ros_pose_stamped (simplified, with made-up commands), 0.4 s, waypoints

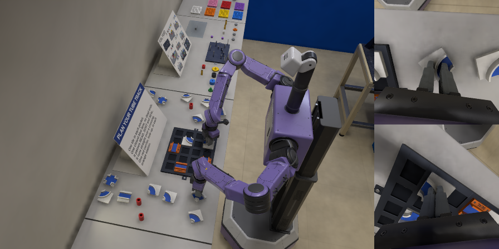R 409 -12 45, 0 0 -100, -70 71 0, 6. L 410 305 32, 0 0 -100, 14 99 0, 16. Base. Camera 340 1167 1425, 11 -68 -73, -98 -20 3
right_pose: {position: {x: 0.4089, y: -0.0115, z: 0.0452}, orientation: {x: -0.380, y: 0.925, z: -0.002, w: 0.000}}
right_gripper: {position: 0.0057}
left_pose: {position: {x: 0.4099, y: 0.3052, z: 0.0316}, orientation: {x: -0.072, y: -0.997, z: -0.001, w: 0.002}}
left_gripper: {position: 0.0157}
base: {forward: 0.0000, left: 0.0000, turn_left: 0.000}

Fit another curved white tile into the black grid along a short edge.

right_pose: {position: {x: 0.4085, y: -0.0117, z: 0.0339}, orientation: {x: -0.376, y: 0.927, z: -0.001, w: 0.001}}
right_gripper: {position: 0.0000}
left_pose: {position: {x: 0.4101, y: 0.3052, z: 0.0288}, orientation: {x: -0.070, y: -0.998, z: -0.002, w: 0.001}}
